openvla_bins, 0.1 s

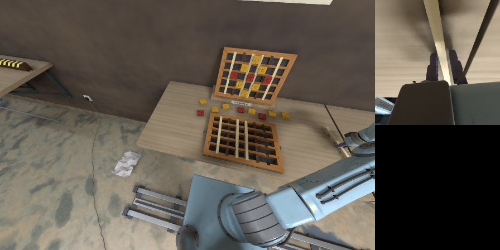R 848 119 698, 1 51 86, 100 5 -4, 21. Base. Camera 656, 0 -59 -81

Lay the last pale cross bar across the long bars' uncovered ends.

128 128 128 128 128 128 74 128 128 128
